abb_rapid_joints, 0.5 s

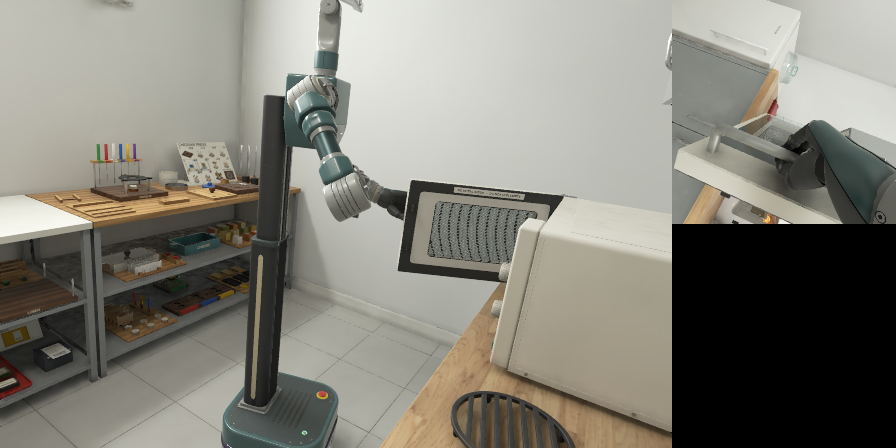R joints 39 36 -100 131 -40 -103 18, 394 -74 1065, 68 -63 -37, 68 74 0, 0, tips 16 48 121, 21 55 125, 5 46 123, -13 48 121, -27 51 109. Torso joints 895. Base. Camera 455 -1332 1368, -23 94 -26, 96 26 10
MoveAbsJ [39.1,35.5,-100.4,131.4,-39.5,-103.0,17.7], vmax, fine, tool0;
g_MoveTo 0.0;
Set_thumb [16.4,47.8,120.6];
Set_index [21.0,54.5,124.5];
Set_middle [5.4,46.3,122.7];
Set_ring [-12.6,48.0,121.3];
Set_little [-26.8,51.5,108.7];
Set_torso [894.8];
Set_base [0.0,0.0,0.0];

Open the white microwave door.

MoveAbsJ [24.5,13.1,-84.7,116.7,-48.1,-100.0,1.7], vmax, fine, tool0;
Set_thumb [20.4,76.2,102.3];
Set_index [19.5,34.7,114.7];
Set_middle [5.2,40.4,119.1];
Set_ring [-11.9,44.5,119.5];
Set_little [-27.4,52.1,108.6];
Set_base [-0.2,-0.1,0.0];
